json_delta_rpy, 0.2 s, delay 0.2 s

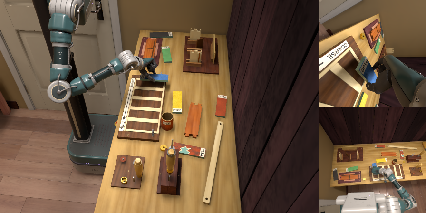R 426 -137 74, 58 -3 -81, 1 100 -3, 26, tips 13 19 124, 15 75 126, 6 45 63, -10 43 56, -22 41 51. Base. Camera 550 -1275 1094, -5 67 -74, 100 8 0

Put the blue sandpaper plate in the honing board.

{"arm": {"position": {"x": -4.2, "y": -0.2, "z": -7.8}, "grip": 0.12}}
